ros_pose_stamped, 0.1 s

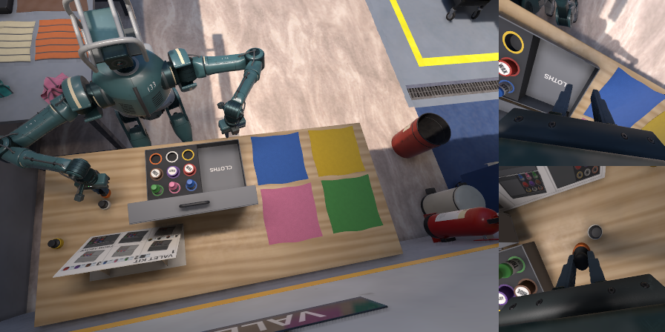R 390 -298 150, 16 -6 -98, -31 -95 1, 22. L 365 319 206, 2 -1 -100, 1 100 -1, 36. Base. Camera 829 85 1287, -25 22 -94, 41 91 10
right_pose: {position: {x: 0.3896, y: -0.2975, z: 0.1499}, orientation: {x: 0.984, y: -0.156, z: 0.086, w: 0.017}}
right_gripper: {position: 0.0217}
left_pose: {position: {x: 0.3651, y: 0.3189, z: 0.2056}, orientation: {x: 0.003, y: 1.000, z: -0.005, w: 0.009}}
left_gripper: {position: 0.0357}
base: {forward: 0.0000, left: 0.0000, turn_left: 0.000}

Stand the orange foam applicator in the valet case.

right_pose: {position: {x: 0.3766, y: -0.2466, z: 0.1499}, orientation: {x: 0.986, y: -0.144, z: 0.086, w: 0.013}}
right_gripper: {position: 0.0175}
left_pose: {position: {x: 0.3652, y: 0.3190, z: 0.2055}, orientation: {x: 0.003, y: 1.000, z: -0.005, w: 0.009}}
base: {forward: -0.0001, left: 0.0000, turn_left: 0.000}
